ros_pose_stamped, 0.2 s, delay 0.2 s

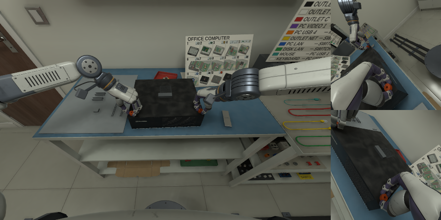R 489 -150 108, -1 0 -100, 88 48 0, 11, tips 14 33 124, 24 59 125, 6 60 124, -10 42 56, -22 42 51. L 472 154 106, 0 -1 -100, 10 99 -1, 11, tips 15 -33 124, 24 -59 125, 6 -59 125, -10 -43 56, -22 -42 51. Base. Head 1 48. Camera 129 2 505, 67 1 -74, 1 -100 0
right_pose: {position: {x: 0.4892, y: -0.1497, z: 0.1079}, orientation: {x: -0.511, y: -0.860, z: 0.000, w: 0.004}}
right_gripper: {position: 0.0109}
right_thumb: {thumb_x: 0.0137, thumb_y: 0.0334, thumb_z: 0.1240}
right_index: {index_x: 0.0237, index_y: 0.0585, index_z: 0.1250}
right_middle: {middle_x: 0.0064, middle_y: 0.0600, middle_z: 0.1244}
right_ring: {ring_x: -0.0097, ring_y: 0.0424, ring_z: 0.0560}
right_little: {little_x: -0.0220, little_y: 0.0420, little_z: 0.0506}
left_pose: {position: {x: 0.4721, y: 0.1537, z: 0.1064}, orientation: {x: 0.051, y: 0.999, z: -0.005, w: 0.000}}
left_gripper: {position: 0.0109}
left_thumb: {thumb_x: 0.0149, thumb_y: -0.0329, thumb_z: 0.1242}
left_index: {index_x: 0.0236, index_y: -0.0590, index_z: 0.1253}
left_middle: {middle_x: 0.0063, middle_y: -0.0586, middle_z: 0.1248}
left_ring: {ring_x: -0.0097, ring_y: -0.0426, ring_z: 0.0561}
left_little: {little_x: -0.0216, little_y: -0.0416, little_z: 0.0506}
base: {forward: 0.0000, left: 0.0000, turn_left: 0.000}
head: {pan: 0.014, tilt: 0.837}

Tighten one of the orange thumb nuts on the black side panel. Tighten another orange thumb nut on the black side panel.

right_pose: {position: {x: 0.4908, y: -0.1501, z: 0.1077}, orientation: {x: -0.819, y: -0.574, z: 0.001, w: 0.001}}
right_gripper: {position: 0.0000}
right_thumb: {thumb_x: 0.0180, thumb_y: 0.0465, thumb_z: 0.1200}
right_index: {index_x: 0.0225, index_y: 0.0521, index_z: 0.1223}
right_middle: {middle_x: 0.0063, middle_y: 0.0554, middle_z: 0.1225}
right_ring: {ring_x: -0.0107, ring_y: 0.0434, ring_z: 0.0560}
right_little: {little_x: -0.0216, little_y: 0.0417, little_z: 0.0512}
left_pose: {position: {x: 0.4713, y: 0.1528, z: 0.1064}, orientation: {x: 0.453, y: 0.891, z: -0.002, w: 0.000}}
left_gripper: {position: 0.0000}
left_thumb: {thumb_x: 0.0154, thumb_y: -0.0459, thumb_z: 0.1201}
left_index: {index_x: 0.0223, index_y: -0.0521, index_z: 0.1228}
left_middle: {middle_x: 0.0064, middle_y: -0.0549, middle_z: 0.1233}
left_ring: {ring_x: -0.0099, ring_y: -0.0421, ring_z: 0.0559}
left_little: {little_x: -0.0210, little_y: -0.0412, little_z: 0.0509}
base: {forward: 0.0000, left: 0.0001, turn_left: 0.000}
